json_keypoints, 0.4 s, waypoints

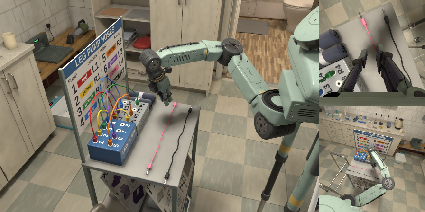R 669 -153 115, -19 -28 -94, -87 49 3, 22. Camera 479 859 858, 17 -78 -60, -98 -20 -1
{"arm": {"points": [691.3, -119.0, 227.6, 687.1, -163.1, 114.1, 650.6, -142.4, 115.2]}}

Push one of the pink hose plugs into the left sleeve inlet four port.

{"arm": {"points": [671.7, -198.9, 186.3, 662.4, -255.0, 78.6, 621.9, -247.4, 86.3]}}
